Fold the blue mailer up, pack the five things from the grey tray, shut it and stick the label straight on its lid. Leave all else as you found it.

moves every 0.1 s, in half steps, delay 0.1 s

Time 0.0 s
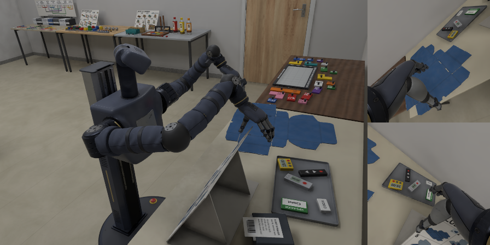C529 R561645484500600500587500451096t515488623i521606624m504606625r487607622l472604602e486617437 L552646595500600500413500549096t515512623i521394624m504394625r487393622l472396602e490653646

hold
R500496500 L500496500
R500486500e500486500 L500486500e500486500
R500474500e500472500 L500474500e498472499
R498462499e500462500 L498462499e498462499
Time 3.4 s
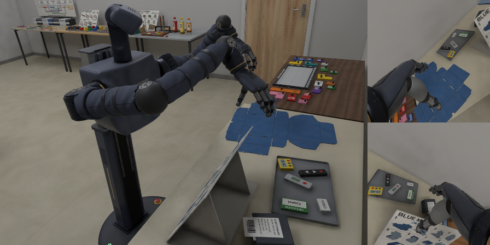C529 R552607462500600500578500438096t515488623i521606624m504606625r487607622l472604602e473579429 L562608573500600500422500562096t515512623i521394624m504394625r487393622l472396602e506615635

L499498496 B500500436
B500500432
B500500428
R496498499 B500500424
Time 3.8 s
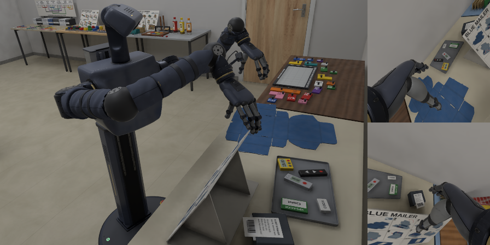C529 R536607438500600500564500423096t515488623i521606624m504606625r487607622l472604602e453579421 L568608544500600500436500577096t515512623i521394624m504394625r487393622l472396602e526615617

B500500421
B500500419
B500500418
B500500418
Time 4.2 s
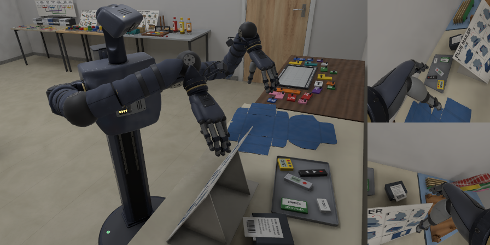C529 R508607411500600500541500409096t515488623i521606624m504606625r487607622l472604602e420579418 L568608505500600500459500591096t515512623i521394624m504394625r487393622l472396602e548615583

R500500500 B500500418
B500500418
B500500420
B500500422
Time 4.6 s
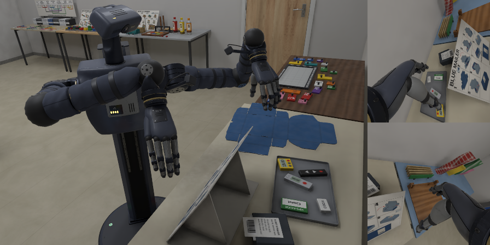C529 R481607396500600500520500402096t515488623i521606624m504606625r487607622l472604602e400579421 L559608475500600500480500598096t515512623i521394624m504394625r487393622l472396602e557615559

B500500425
B500500429
B500500434
B500500440
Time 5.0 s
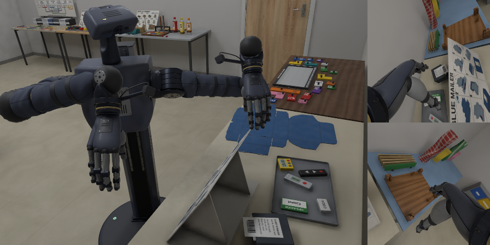C529 R446607386500600500496500400096t515488623i521606624m504606625r487607622l472604602e371579432 L542608443500600500504500600096t515512623i521394624m504394625r487393622l472396602e560615522

B500500445
B500500451
R502498501 L501500502 B500500457
B500500464
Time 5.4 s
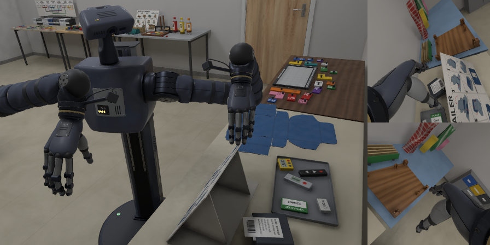C529 R427607385500600500482500402096t515488623i521606624m504606625r487607622l472604602e360579439 L530608428500600500518500598096t515512623i521394624m504394625r487393622l472396602e559615505

B500500472
R501500502 B500500479
B500500487
R502500501 L501500502 B500500494
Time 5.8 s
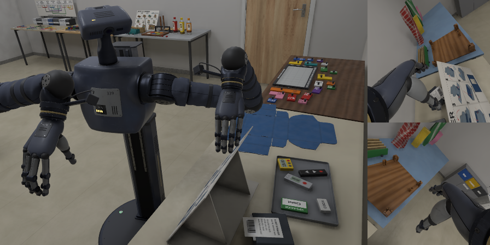C529 R415607385500600500474500404096t515488623i521606624m504606625r487607622l472604602e352579446 L521608420500600500526500596096t515512623i521394624m504394625r487393622l472396602e556615492

B497500499
L502500501 B490500501
R501498502 B482500501
B474500500
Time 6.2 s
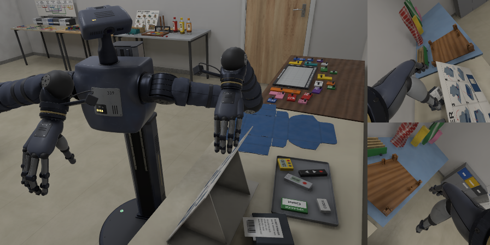C529 R416608388500600500473500404096t515488623i521606624m504606625r487607622l472604602e353579450 L522609423500600500527500596096t515512623i521394624m504394625r487393622l472396602e557615496

B467500500
B461500500
B455500500
B449500500
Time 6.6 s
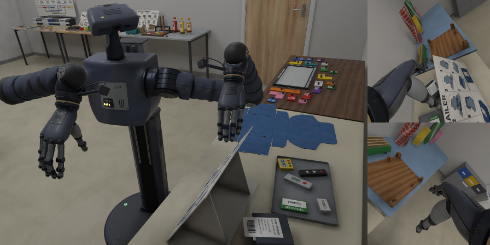C529 R421608405500600500473500404096t515488623i521606624m504606625r487607622l472604602e358579466 L527608439500600500527500596096t515512623i521394624m504394625r487393622l472396602e561615512

B443500501
B439500501
L501498504 B435500500
B432500500
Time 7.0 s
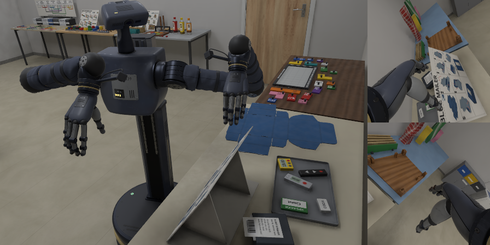C529 R427607427500600500474500404096t515488623i521606624m504606625r487607622l472604602e363579485 L533608462500600500526500596096t515512623i521394624m504394625r487393622l472396602e567615531

B430500500
B430500500
B429500500
B430500500
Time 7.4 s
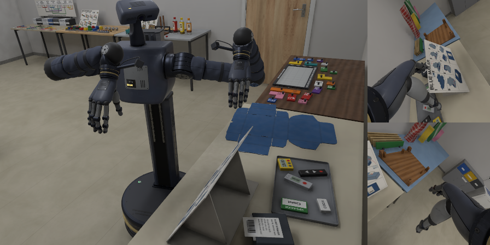C529 R436607460500600500474500404096t515488623i521606624m504606625r487607622l472604602e373579521 L542608495500600500526500596096t515512623i521394624m504394625r487393622l472396602e577615568

B431500500
B433500500
B436500500
B441500500
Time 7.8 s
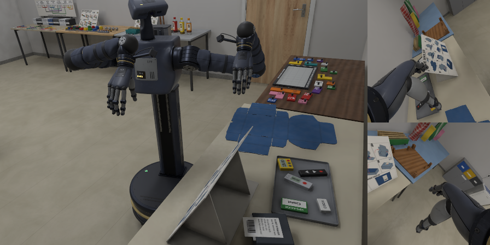C529 R443607486500600500474500404096t515488623i521606624m504606625r487607622l472604602e379579543 L549608520500600500526500596096t515512623i521394624m504394625r487393622l472396602e583615590

B446500500
B450500500
B456500500
B463500500
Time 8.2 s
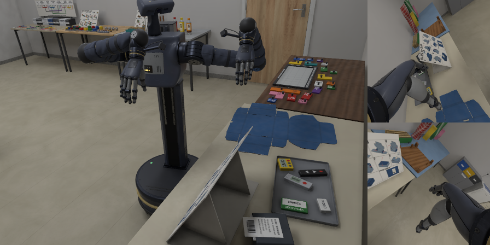C529 R450607510500600500474500404096t515488623i521606624m504606625r487607622l472604602e387579571 L556608545500600500526500596096t515512623i521394624m504394625r487393622l472396602e590615618

B470500500
B477500500
B484500500
B492500500
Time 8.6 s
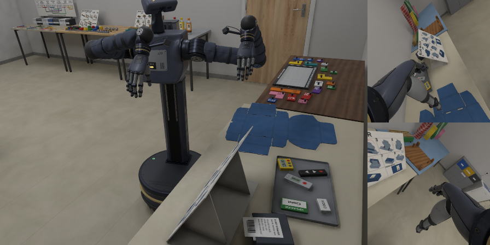C529 R453607521500600500474500404096t515488623i521606624m504606625r487607622l472604602e389579581 L559608556500600500526500596096t515512623i521394624m504394625r487393622l472396602e593615628

B498500502
B500500508
B501500516
B501500525
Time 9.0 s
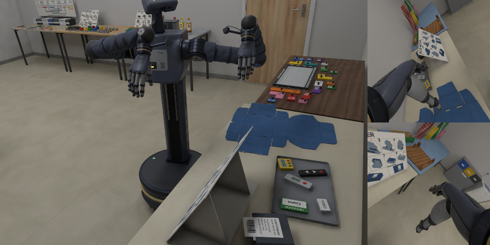C529 R456608520500600500476500403096t515488623i521606624m504606625r487607622l472604602e391579580 L561608558500600500524500597096t515512623i521394624m504394625r487393622l472396602e594615631

R503498503 B500500533
L503500503 B500500540
R502500501 B500500546
R502500501 B500500552
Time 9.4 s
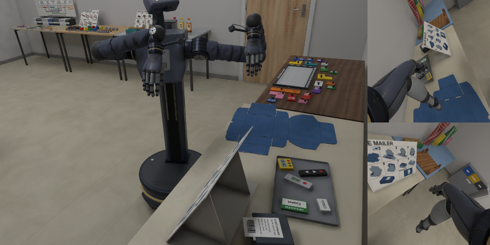C529 R473607521500600500487500401096t515488623i521606624m504606625r487607622l472604602e402579572 L573608570500600500513500599096t515512623i521394624m504394625r487393622l472396602e597615647

B500500558
B500500564
B500500569
L501500502 B500500573
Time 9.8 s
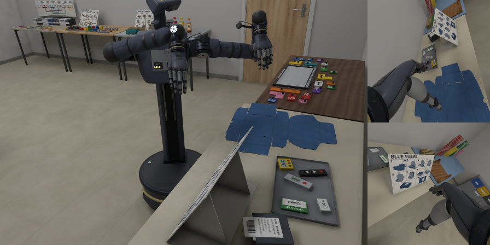C529 R500607526500600500506500400096t515488623i521606624m504606625r487607622l472604602e420579563 L589608593500600500493500600096t515512623i521394624m504394625r487393622l472396602e597615673

B500500576
R500500500 L499498502 B500500579
B500500581
B500500582
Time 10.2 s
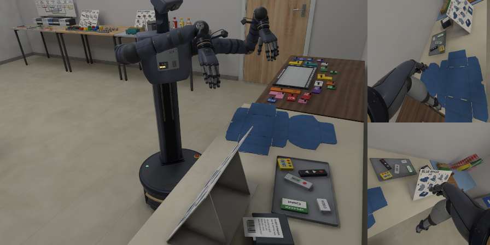C529 R532607538500600500530500405096t515488623i521606624m504606625r487607622l472604602e446579555 L602608625500600500470500595096t515512623i521394624m504394625r487393622l472396602e591615705

B500500583
B500500583
R499498502 B500500581
B500500579
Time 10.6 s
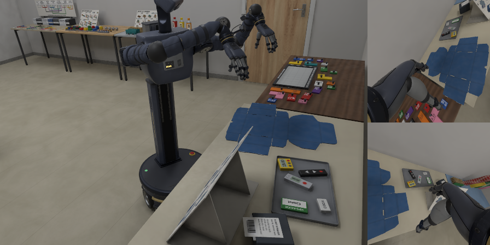C529 R561607560500600500553500415096t515488623i521606624m504606625r487607622l472604602e473579555 L607608661500600500447500585096t515512623i521394624m504394625r487393622l472396602e576615735

B500500577
R498500499 L498500499 B500500573
B500500568
R499500498 B500500564
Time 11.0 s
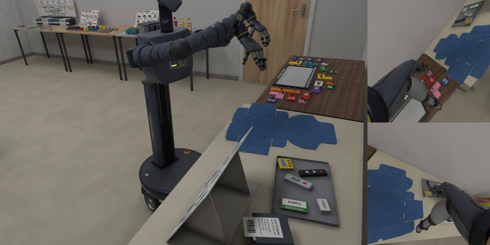C529 R579607581500600500569500427096t515488623i521606624m504606625r487607622l472604602e492579558 L604608690500600500431500573096t515512623i521394624m504394625r487393622l472396602e562616754

B500500559
B500500552
B500500545
R499500498 B500500539
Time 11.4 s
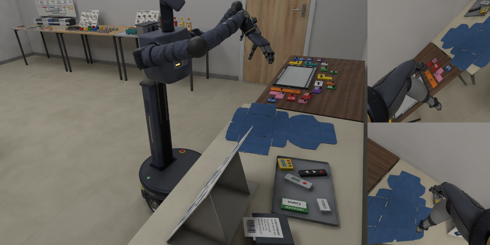C529 R592607605500600500581500441096t515488623i521606624m504606625r487607622l472604602e513579567 L596608716500600500419500558096t515512623i521394624m504394625r487393622l472396602e540616773

L499498496 B500500532
R499500498 B500500524
R499500498 L501500498 B500500516
R497500495 L501500496 B500500508
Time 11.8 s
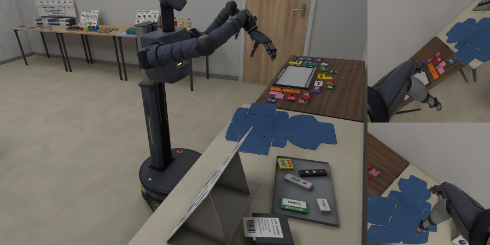C529 R596607614500600500585500448096t515488623i521606624m504606625r487607622l472604602e520579570 L592608725500600500415500552096t515512623i521394624m504394625r487393622l472396602e533615778

hold
hold
R500500500
hold
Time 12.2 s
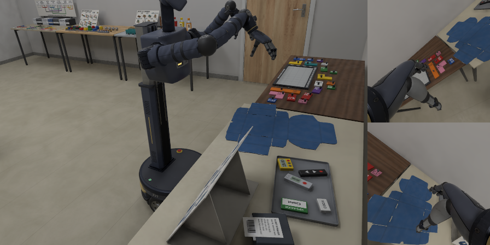C529 R597607615500600500586500448096t515488623i521606624m504606625r487607622l472604602e521579570 L592608726500600500414500552096t515512623i521394624m504394625r487393622l472396602e531615779

hold
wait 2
Rt500499499i500502499
Rt500492497i500509496m500505498r500502499
Rt499485492i500517490m500514492r500509495l499505497
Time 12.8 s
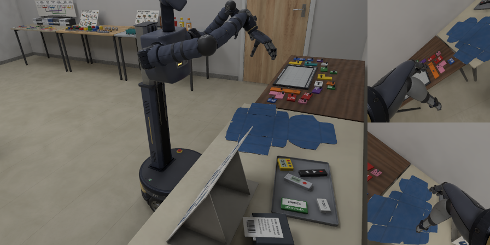C529 R597607615500600500586500448096t515488623i521606624m504606625r487607622l472604602e521579571 L592608726500600500414500552096t515512623i521394624m504394625r487393622l472396602e531615779

Rt501480487i500522485m500516489r500516490l499511492
Rt501483487i500517487m500515488r500517488l498518484
Rt499491492i500510491m500509492l499513488
Rt499496495i500504495m500508494r500507494
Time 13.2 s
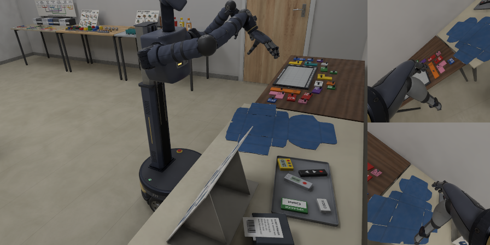C529 R597607615500600500586500448096t516467611i521625612m504623615r487622612l471615594e521579571 L592608726500600500414500552096t515512623i521394624m504394625r487393622l472396602e532615779

Rr500506495l499504495
Rm500503498
hold
L502502501
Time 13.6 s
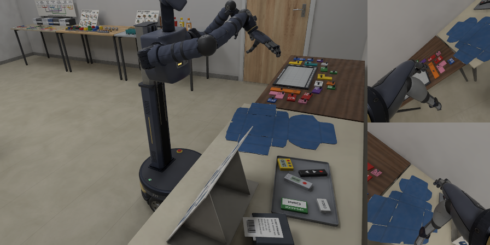C529 R597607615500600500586500448096t515464606i521629607m504630609r487630605l470623586e521579571 L592608726500600500414500552096t515512623i521394624m504394625r487393622l472396602e532615779

L504506499500498500500
L507510498499494502500
L511514499498492501500e503508497
L513516498498492501500e508514494
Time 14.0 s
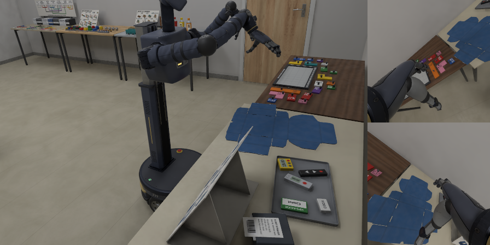C529 R597607615500600500586500448096t515464606i521629607m504631608r487631605l469624585e521579571 L593610726499600499413500549096t515512623i521394624m504394625r487393622l472396602e532616779

L516520496498490501500e509514492
L520524496497488503500e506512495
L523530494497488503500e509514492
L523534492499488504500e508516494
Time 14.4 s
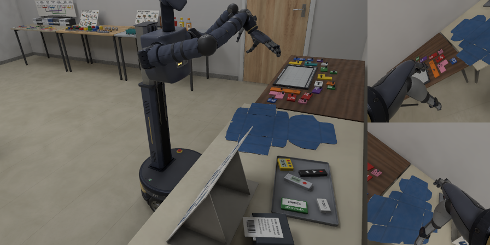C529 R597607615500600500586500448096t515464606i521629607m504631608r487631605l469624585e521579571 L596614725498600497410499543096t515512623i521394624m504394625r487393622l472396602e533618778

L526536491498486501500e509518490
L527538487498484501500e509520490
L528540483498484501500e512520489
L529544481498486501500e515524486
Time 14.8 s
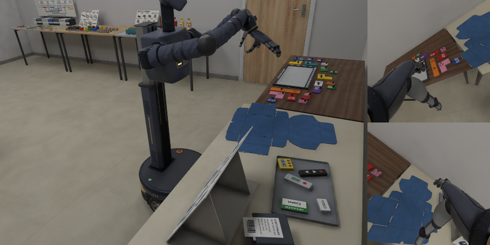C529 R597607615500600500586500448096t515464606i521629607m504631608r487631605l469624585e521579571 L602622723496600495406497533096t515512623i521394624m504394625r487393622l472396602e535622776

L530546478498486501500e515524486
L531546474498486499500e515524486
L530548471501486498500e517522484
L527548466501486498500e520522481
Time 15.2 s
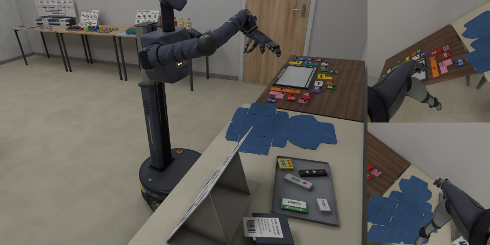C529 R597607615500600500586500448096t515464606i521629607m504631608r487631605l469624585e521579570 L609632718495600493403497523096t515512623i521394624m504394625r487393622l472396602e538627773

L527546460499488498500e521522479
L528546456499490496500e523520478
L526546454500490494500e524522476
L524544449500490492500e524522476
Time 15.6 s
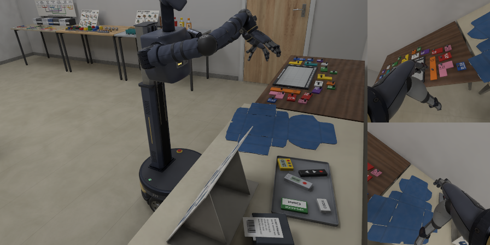C529 R597607615500600500586500448096t515464606i521629607m504631608r487631605l469624585e521579571 L616644708498600493401499513096t515512623i521394624m504394625r487393622l472396602e545632767

L521540444499494489500e522520475
L518536441499496489500e525518474
L516532438501498490500
L515530436502498488500
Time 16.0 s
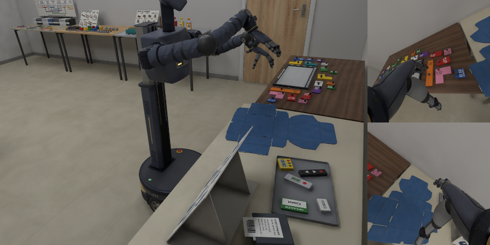C529 R597607615500600500586500448096t515464606i521629607m504631608r487631605l469624585e521579571 L621652696505600494401505508096t515512623i521394624m504394625r487393622l472396602e551635762

L513526435500500485500e525512474
L509522434498502485500e526502476
L505518435498504485500e526500476
L503516436498506485500e524502476
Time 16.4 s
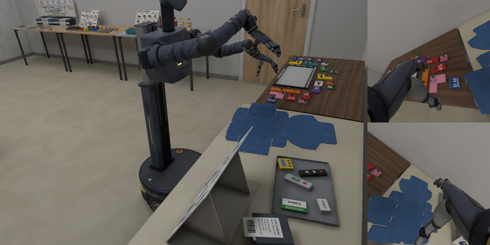C529 R597607615500600500586500448096t515464606i521629607m504631608r487631605l469624585e521579571 L624658682515599494402516509096t515512623i521394624m504394625r487393622l472396602e557637755

L500514437499506483500e524498476
L498510439499506483500e526496476
L495508440498508485500e525494478
L494506444498510485500e523494480
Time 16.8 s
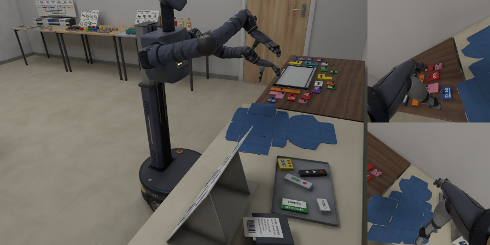C529 R597607615500600500586500448096t515464606i521629607m504631608r487631605l469624585e521579571 L624660669526596493404527513096t515512623i521394624m504394625r487393622l472396602e561637751

L493504448498510485500e520492481
L492504452498510485500e518492482
L490502457498510487500e517492484
L489502461499510489500e517490486
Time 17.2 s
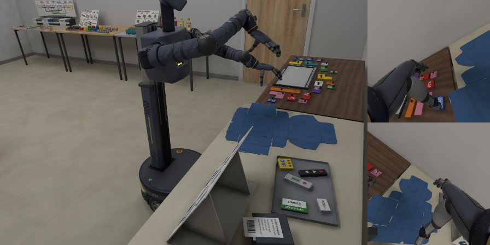C529 R597607615500600500586500448096t515464606i521629607m504631608r487631605l469624585e521579571 L623661656537592489410539520096t515512623i521394624m504394625r487393622l472396602e567635746

L489502466499510489500e515490486
L491500468499508489500e514490488
L492500472498508491500e512492489
L492500477498506493500e509494492
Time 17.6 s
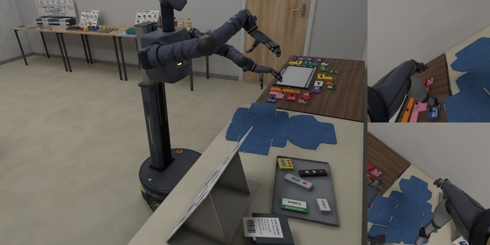C529 R597607615500600500586500448096t515464606i521629607m504631608r487631605l469624585e521579571 L621661649544589486415546526096t515512623i521394624m504394625r487393622l472396602e570633743

L493502483499506496500e508494494
L493500488499504496500e506496495
L495500490499504496500e503496497
L496500493
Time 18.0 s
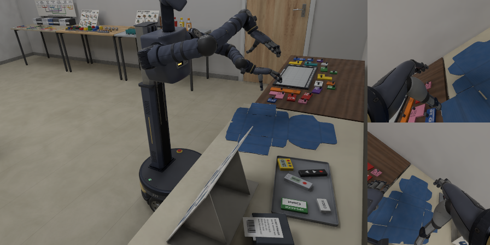C529 R597607615500600500586500448096t515464606i521629607m504631608r487631605l469624585e521579571 L620662645547587484418549528096t515512623i521394624m504394625r487393622l472396602e571632741

hold
hold
R517524470497498495500t500502502i500497502m500497502r500497503l501497503 L514538496t500498501i500502501m500502500r500503500l500502501
R535550438495496488500t500505505i500495505m500494505r500494505l502495505 L528576492t500496501i500505501m500505500r500505500l500503502
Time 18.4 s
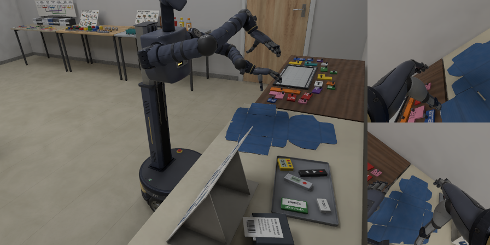C529 R597607615500600500586500448096t515464606i521629607m504631608r487631605l469624585e521579570 L620662645547587483418550529096t515512623i521394624m504394625r487393622l472396602e571632741

R539564424495494488500l502495506 L528594490t500496501m500505500r500505500
R533564424493494488500t500504504i500495504m500495504r500494505l501494505 L522588490t500493501i500506500m500505500r500505500e493530483
R526564426494496486500t500503502i500493505m500495504r500495504l500495505 L509552497t500494500i500505500m500505500r500505500l500503502
R520564427496496486500t500503502i500494505m500495504r500495504 L502514501t500495500i500505500m500505500r500505500l500504502
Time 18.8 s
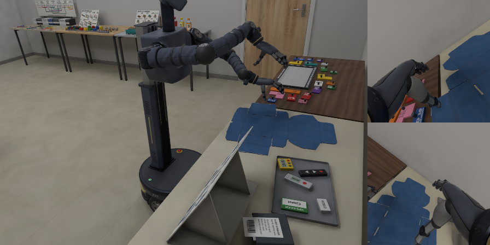C529 R605620600508600496587491452096t515468611i521624612m504624613r487625610l472616593e518588562 L625680643547587483418550529092t515507624i521401625m504399625r488399622l472399604e570639738

R516566427495494488500t500503502i500495504m500495504r500494504l500496504e471542456 Lt500496500i500505500m500505500r500505500
R512570426493494488500t500503502i500494504m500495504r500494504l500495503e467536457 Lt500495500i500505500m500505500r500505500
R505570426493496488500t500503502i500493504m500495503r500495504 Lt500495500i500505500m500505500r500505500l501502501
R499572427495496488500t500504503i500493504m500494504r500495503l500493505 Lt500495500i500505500m500505500r500505500
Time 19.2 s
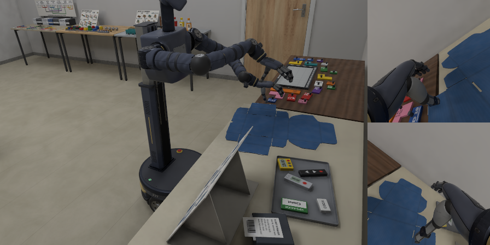C529 R609637581519598491588479457096t515473614i521616619m504617619r487617616l472608600e509599550 L625682643547587483418550529077t515499624i521408625m504406625r488407622l472402606e569640737

R492572429495496488500t500505503i500494503m500494503r500494503l500495503 Lt500495500i500505500m500505500r500505500l500502501
R484574428495496488500t500505503i500495503m500495503r500494503l500496502 Lt500495500i500505500m500505500r500505500l500504502
R480572429495496488500t500505503i500495503m500495503r500495503l500499501 Lt500496500i500505500m500505500r500505500
R475572432495496488500t500505503i500495503m500495503r500496502l500501500e446540465 Lt500496500i500505500m500505500r500505500l500504502
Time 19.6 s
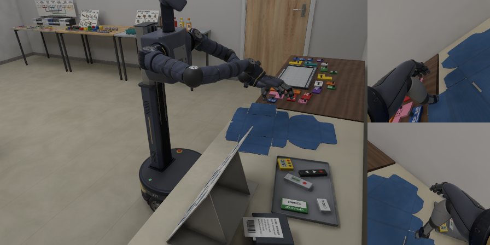C529 R608650568527596489587471460096t515478618i521609622m504611623r488610619l472601604e502607543 L625682643547587483418550529066t515494624i521414625m504412625r488412622l472405607e569640737

R467572436493494488500t500506503i500494502m500495501r500495501e445540469 Lt500496500i500505500m500505500r500505500l500503501
R463572437494494486500t500506503m500494500r500495501l500499500e440544471 Lt500496500i500505500m500505500r500505500l500504501
R456572437496496486500t500506503i500494501m500495500r500494500l500496502e435546474 Lt500496500i500505500m500505500r500505500l500504500
R449568439496496486500t500505502i500494500m500494500r500495500l500495502e430546477 Lt500496500i500505500m500505500r500505500l500502500
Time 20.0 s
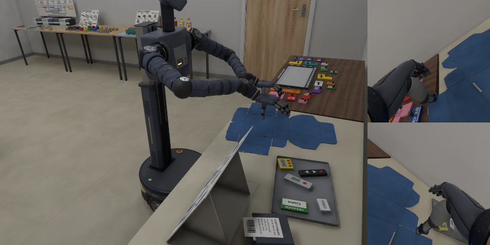C529 R600668551537592486585460465096t515486622i521602625m504604625r488604622l473600605e486619535 L625682643547587483418550529054t515489624i521421625m504419625r488419622l473413610e569640737

R442564443494494486500t500505502i500495500m500494501r500495500l500495502 Lt500496500i500505500m500505500r500505500l499499499
R442560449493494488500t500506501i500496499m500494500r500495500l500495502 Lt500496500i500505500m500505500r500505500l499498498
R463536470496496493500t500505501i500495500m500495500r500495500l499494501 Lt500496500i500505500m500505500r500505500l499497498
R488512490t500505500i500495500m500495500r500495500l499495501 Lt500496500i500505500m500505500r500505500
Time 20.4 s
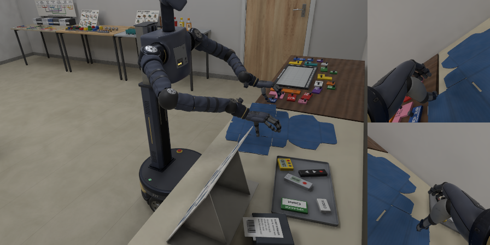C529 R589682539546587483582451471087t515493624i521594625m504596625r488597622l473590609e472628532 L625682642547587483418550529043t515484624i521427625m504425625r488425622l473416610e569640737

Rt500505500i500494500m500495500r500495500l499498500 Lt500496500i500505500m500505500r500505500l500503499
Rt500505500i500495500m500495500r500495500l499501499 Lt500496500i500505500m500505500r500505500l500505500
Rt500505500i500495500m500495500r500495500l499503498 Lt500496500i500505500m500505500r500505500l500506500
Rt500505500i500494500m500495500r500495500l499503498 Lt500495500i500505500m500505500r500505500l500506500
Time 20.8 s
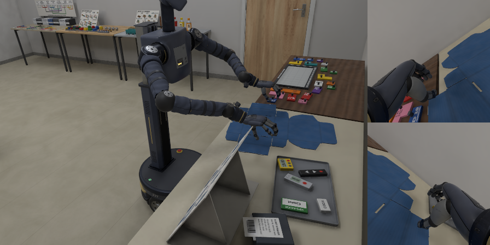C529 R588682539547587483582450471076t515499624i521588625m504591625r488591621l473583611e472628532 L626682643547587483418550529033t515480624i521433625m504431625r488431622l473418609e569640737

Rt500504500i500495500m500495500r500495500l499506498 Lt500495500i500505500m500505500r500505500l500506500
Rt500504500i500495500m500495500r500495500l499508498 Lt500495500i500505500m500505500r500505500l500506500
Rt500505500i500495500m500495500r500495500 Lt499495500i500505500m500505500r500505500l500506500
R502504499t500505500i500495500m500495500r500495500 L502504499t499495500i500505500m500505500r500505500l500505500
